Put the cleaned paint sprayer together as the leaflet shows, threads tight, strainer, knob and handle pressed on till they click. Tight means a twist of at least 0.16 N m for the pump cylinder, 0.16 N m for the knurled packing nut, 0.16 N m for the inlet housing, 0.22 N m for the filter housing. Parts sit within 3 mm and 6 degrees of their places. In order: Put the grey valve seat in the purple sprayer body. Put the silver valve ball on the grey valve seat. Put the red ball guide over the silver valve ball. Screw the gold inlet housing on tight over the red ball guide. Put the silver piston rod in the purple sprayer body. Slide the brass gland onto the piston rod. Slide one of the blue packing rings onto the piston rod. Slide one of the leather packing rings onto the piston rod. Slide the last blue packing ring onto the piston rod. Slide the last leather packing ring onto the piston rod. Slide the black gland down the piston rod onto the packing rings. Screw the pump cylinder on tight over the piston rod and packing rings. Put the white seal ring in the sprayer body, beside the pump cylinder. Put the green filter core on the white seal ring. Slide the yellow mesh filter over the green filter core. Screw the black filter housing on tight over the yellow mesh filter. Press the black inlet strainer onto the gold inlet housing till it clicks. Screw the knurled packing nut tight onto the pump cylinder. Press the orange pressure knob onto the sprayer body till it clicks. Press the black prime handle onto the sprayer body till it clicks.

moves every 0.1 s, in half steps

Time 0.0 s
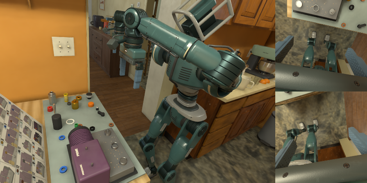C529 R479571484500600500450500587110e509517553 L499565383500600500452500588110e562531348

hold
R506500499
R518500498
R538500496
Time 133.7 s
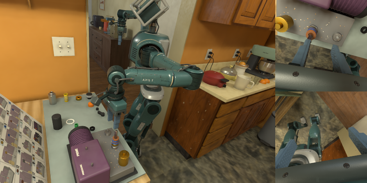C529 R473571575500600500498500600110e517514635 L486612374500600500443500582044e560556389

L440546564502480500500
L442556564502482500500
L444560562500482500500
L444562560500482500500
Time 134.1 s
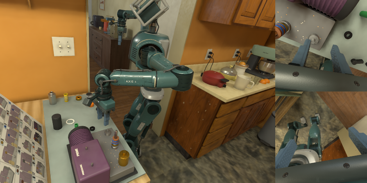C529 R473571575500600500498500600110e517514635 L475621386500600500433500575044e547556384

L446564560500482502500
L450566557500484502500
L455562551500486502500
L462552540500488500500
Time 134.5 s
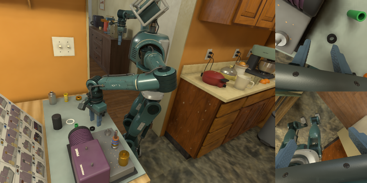C529 R473571575500600500498500600110e517514635 L464635398500600500425500566044e532558380

L473540529500490500500
L482528518
L491514509500496502500
L496504504
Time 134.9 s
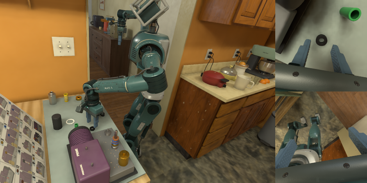C529 R473571575500600500498500600110e517514635 L458643404500600500421500561044e524560380

hold
L500500500
hold
L502506500
L500518500
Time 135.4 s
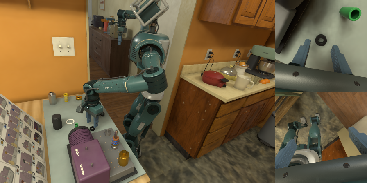C529 R473571575500600500498500600110e517514635 L458643404500600500420500560044e524560380

L500528500
L500534500
L500530500
L500520500
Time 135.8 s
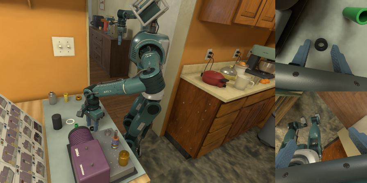C529 R473571575500600500498500600110e517514635 L458650404500600500420500560044e521561380

L500512500
L500504500
hold
L500500500500500500478
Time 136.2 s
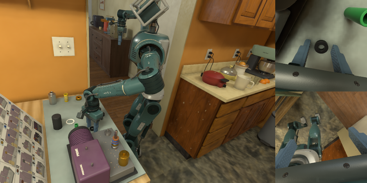C529 R473571575500600500498500600110e517514635 L458651404500600500420500560044e521561380

hold
hold
hold
hold
hold
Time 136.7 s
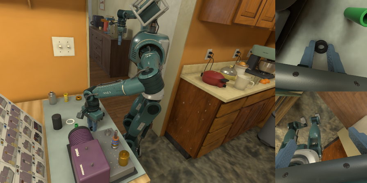C529 R473571575500600500498500600110e517514635 L458651404500600500420500560025e521561380

L500484500
L500466500
L505438493500502500500
L514418484500504500500
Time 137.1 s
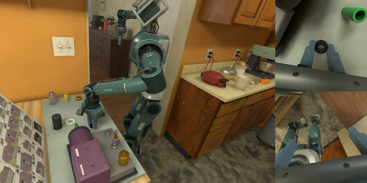C529 R473571575500600500498500600110e517514635 L459644404500600500421500561025e524560380

L533416464502510500500e570488501
L549428447502516498500e583494505
L558436438500520498500
L560440436500522500500
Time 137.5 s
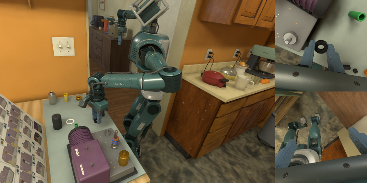C529 R473571575500600500498500600110e517514635 L468628394500600501427499569025e540558382

L561440433500520500500
L561440431500518498500
L561440431500518498500
L559446434500518500500e553502523
